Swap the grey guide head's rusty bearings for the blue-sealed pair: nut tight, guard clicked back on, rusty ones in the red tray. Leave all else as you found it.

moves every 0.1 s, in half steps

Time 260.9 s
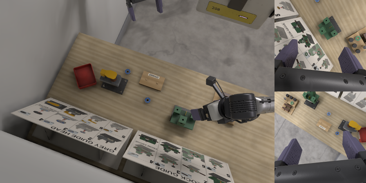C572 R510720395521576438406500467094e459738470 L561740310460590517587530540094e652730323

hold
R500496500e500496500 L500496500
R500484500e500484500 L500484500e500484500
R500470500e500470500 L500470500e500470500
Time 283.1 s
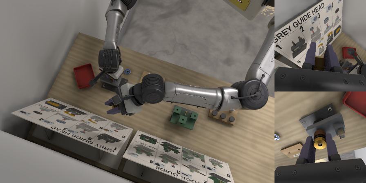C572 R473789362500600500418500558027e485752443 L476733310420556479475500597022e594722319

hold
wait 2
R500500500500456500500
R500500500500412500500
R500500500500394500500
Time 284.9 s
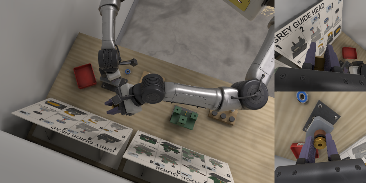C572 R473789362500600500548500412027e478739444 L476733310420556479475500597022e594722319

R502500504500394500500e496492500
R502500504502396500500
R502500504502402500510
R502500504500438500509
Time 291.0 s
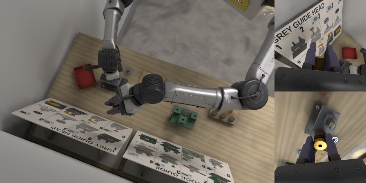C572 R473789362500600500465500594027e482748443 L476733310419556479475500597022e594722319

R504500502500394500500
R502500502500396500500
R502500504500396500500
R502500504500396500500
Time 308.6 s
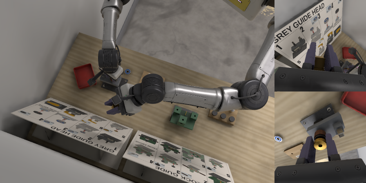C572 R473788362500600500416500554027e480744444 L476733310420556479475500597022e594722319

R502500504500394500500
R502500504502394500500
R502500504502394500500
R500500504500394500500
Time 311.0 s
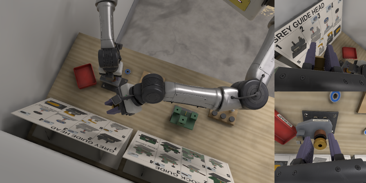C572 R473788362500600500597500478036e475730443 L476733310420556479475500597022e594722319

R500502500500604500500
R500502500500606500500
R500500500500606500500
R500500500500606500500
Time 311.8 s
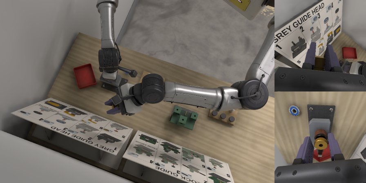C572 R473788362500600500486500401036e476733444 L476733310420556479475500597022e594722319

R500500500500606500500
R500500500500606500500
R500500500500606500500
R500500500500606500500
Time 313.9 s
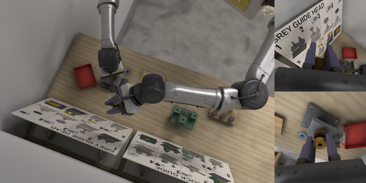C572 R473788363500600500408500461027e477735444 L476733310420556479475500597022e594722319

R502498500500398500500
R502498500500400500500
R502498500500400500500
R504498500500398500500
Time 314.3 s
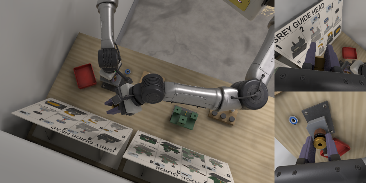C572 R473788362500600500460500408027e476733444 L476733310420556479475500597022e594722319

R504496500500398500500
R504496502500398500500
R504496502500398500500
R504496502500398498500
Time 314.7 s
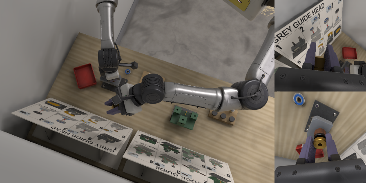C572 R473788362500600500534500406027e476731443 L476733310420556479475500597022e594722319

R504496504500398498500
R504494504500398500500
R504494504502400500500
R504494504502406500500
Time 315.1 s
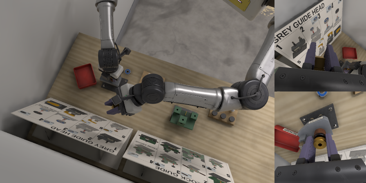C572 R473788362500600499589500455027e475729443 L476733310420556479475500597022e594722319

R502498504502440498500
hold
R500502502500498500500
hold
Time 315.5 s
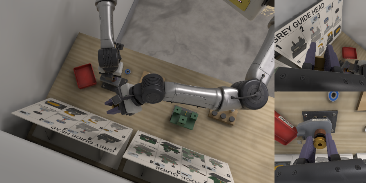C572 R473787362500600500598500480027e475728443 L476733310420556479475500597022e594722319

hold
R500494500
R500488500500506500500
R498488500500538500500
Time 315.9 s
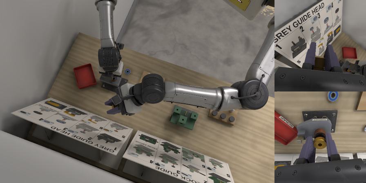C572 R474786363500600500598500479027e475728443 L476734310420556479475500597022e594722319

R498494500500574500500
R500498500500590500500
R502500500500592500500
R500500500500592500500
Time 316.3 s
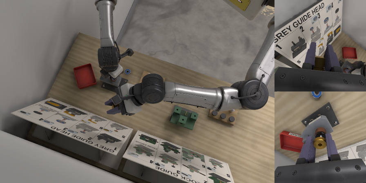C572 R473785363500600500574500433027e475729444 L476733310420556479475500597022e594722319

R500496504500588500500
R502484526500566500500
R503476554500542500500
R503490578500532500500
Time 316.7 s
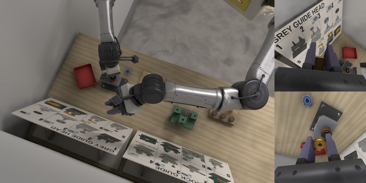C572 R474782368500600500524500403027e472728450 L476733310420556479475500597022e594722319

R502516590500530500500
R505544582500532498500
R504566566500534498500
R503582542500534500500
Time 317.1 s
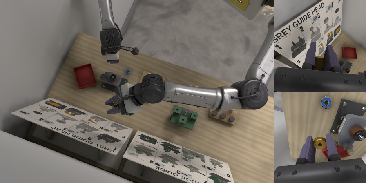C572 R474791385500600500499500400027e469732466 L476733310420556479475500597022e594722319

R502590524500532500500
R501582510500524500500
R500564502500516500500
R498544500
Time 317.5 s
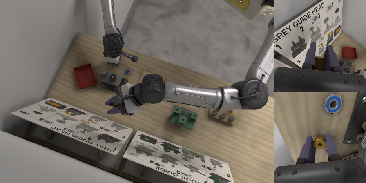C572 R475808389500600500481500402027e471741468 L476733310420556479475500597022e594722319

R498530500500504500512
R500516500
hold
hold
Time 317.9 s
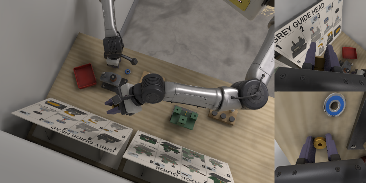C572 R474812389500600500479500402027e472743467 L476733310420556479475500597022e594722319

hold
hold
hold
hold
R500478500496504500500
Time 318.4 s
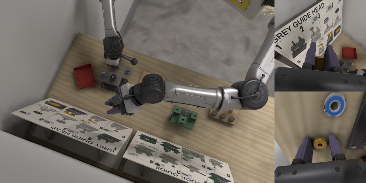C572 R474812389500600500479500402039e472743467 L476733310420556479475500597022e594722319

R500460498494508498500
R500458494488518493500
R503468490483526491500
R503472490481530489500
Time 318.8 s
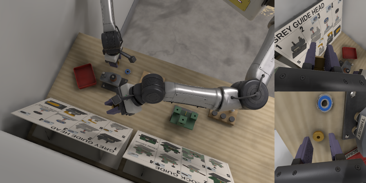C572 R475805388503600493469494405039e471741471 L476733310419556479475500597022e594722319

R501472486481532489500
R499472480481532489500
R499474478481530489500
R501476478481530489500
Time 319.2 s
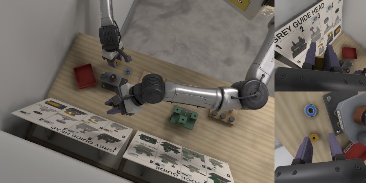C572 R475798384508597475445484418039e470741476 L476733310420556479475500597022e594722319

R501476476483530491500
R500476474481530491500
R498476474481530489500
R498476476481530489500
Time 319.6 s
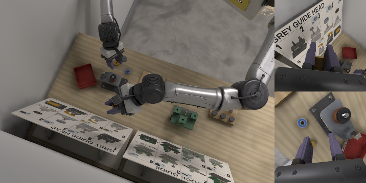C572 R475793378508591460426479436039e471742478 L476733310420556479475500597022e594722319

R499476476481530489500
R499474476481530491500
R498474476481530491500
R498474476481532489500
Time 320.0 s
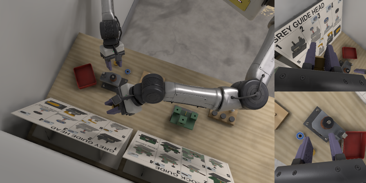C572 R475787373504584446412477458039e471744479 L476733310420556479475500597022e594722319

R498474476481532489500
R498476476481530491500
R498476476481530491500
R498474476481530489500
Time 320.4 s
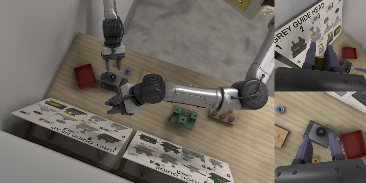C572 R474782368497575435403481483039e473747480 L476733310420556479475500597022e594722319

R498474476481530489500
R497474478481530489500
R497478480481532491500
R497482480481532491500
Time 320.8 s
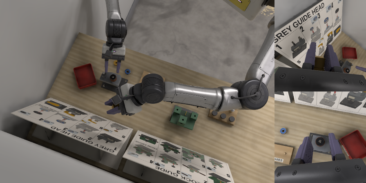C572 R473776363486566426401488508039e475752478 L476733310420556479475500597022e594722319

R497488482481530489500
R495498488481530489500
R497506492483528491500
R498506496488518495500
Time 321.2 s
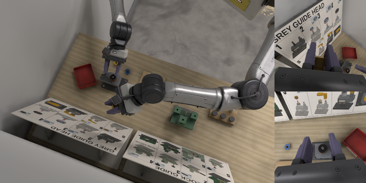C572 R472775360474557422405499530039e480760477 L476733310420556479475500597022e594722319

hold
R498500500
hold
R500504500
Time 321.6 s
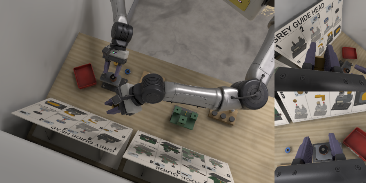C572 R472776360472555422406500533039e481762477 L476733310420556479475500597022e594722319

R500518500
R500534500
R500540500e508510502
R502536500e506508500
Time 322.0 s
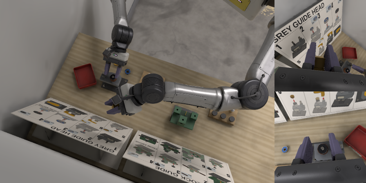C572 R472781360472556422406500533039e482764477 L476733310420556479475500597022e594722319

R500528500
R500524500
R500514500
hold
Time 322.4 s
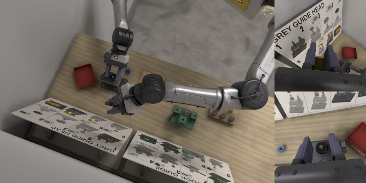C572 R472787360473556421406500533039e484766478 L476733310420556479475500597022e594722319

hold
R500500500500500500462
hold
hold
hold
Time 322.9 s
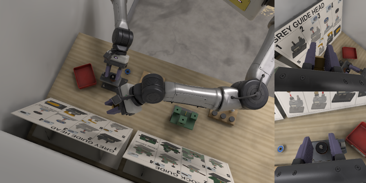C572 R472787360473555421406500533033e484766478 L476733310420556479475500597022e594722319

hold
hold
R500498500
R500488500
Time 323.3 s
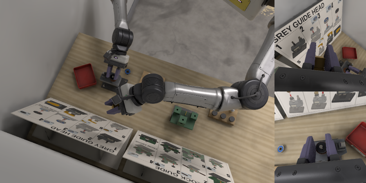C572 R472787360473556421406500533025e484766478 L476733310420556479475500597022e594722319

R500478500
R500474500
R500474500
R500484500
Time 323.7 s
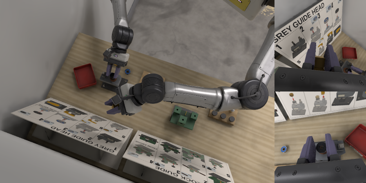C572 R472782360473556421406500533025e482764477 L476733310420556479475500597022e594722319

hold
hold
R524500475500498500500
R549500451500494500500
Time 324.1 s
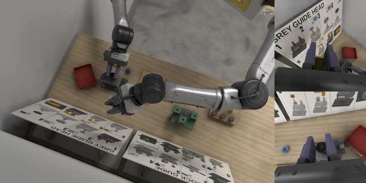C572 R474781358473556421405500532025e483764475 L476733310419556479475499597022e594722319

R566506434500490500500e516512437
R568516432500488500500
R564534438500486500500
R558554445500486500500
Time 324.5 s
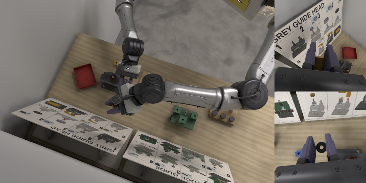C572 R488785344480556419403500524025e488768462 L476733310420556479475500597022e594722319

R543574461500486500500
R530584476500486500500
R515576489500490500500
R504560498500494500500e510508497
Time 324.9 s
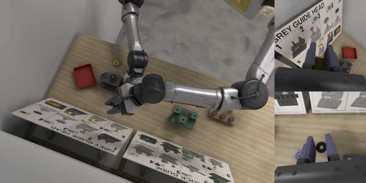C572 R495799338487556418401500515025e494773457 L476733310420556479475500597022e594722319

R500542500
R498530500500500500514
R500518500
hold
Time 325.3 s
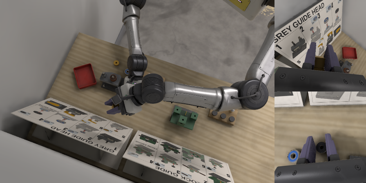C572 R495808338488556418401500514025e495774457 L476733310420556479475500597022e594722319

hold
hold
hold
hold
hold
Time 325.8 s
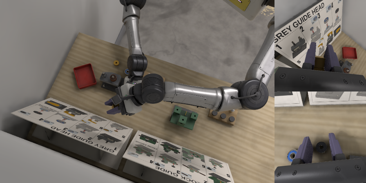C572 R495808338488556418401500514039e495774457 L476733310420556479475500597022e594722319

R498470502502504498503
R496440506506508498500
R483420515508514499500
R470416524510518497500e468468506
